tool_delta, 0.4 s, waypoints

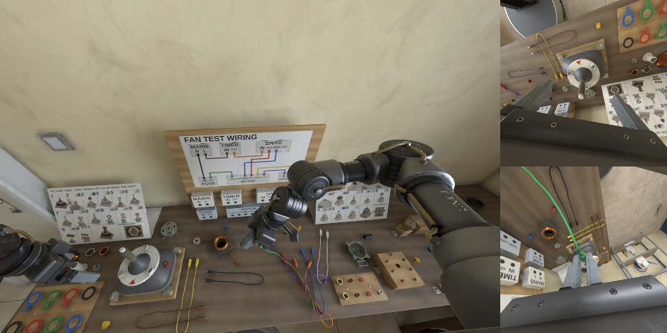R -13 535 236, -55 83 -13, -6 -20 -98, 11. L -468 511 157, 9 98 18, -91 0 42, 110. Base. Camera 863, 0 67 75, 100 0 0

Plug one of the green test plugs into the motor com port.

R575367460519508531489 L500500500 B500500500
